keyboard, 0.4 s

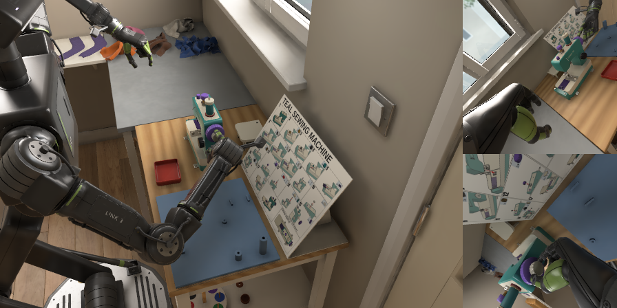R -53 760 983, -30 -1 96, 7 100 3, 14, tips 15 27 125, 15 67 126, 6 44 63, -11 43 56, -22 42 51. L -340 674 1331, 17 99 -2, -98 17 13, 29, tips 15 -16 124, 15 -77 125, 6 -43 74, -10 -40 66, -21 -39 60. Base. Camera 930, -1 64 77, 100 1 0

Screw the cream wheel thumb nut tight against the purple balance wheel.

R> k11 j37 x14
